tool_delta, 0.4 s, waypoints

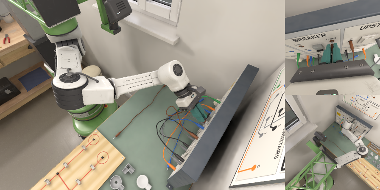R 228 530 265, 58 64 -50, -66 0 -76, 10. Base. Camera 1691, -2 81 58, 100 2 0

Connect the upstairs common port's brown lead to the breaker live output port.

R514500517500500500490 B500500500
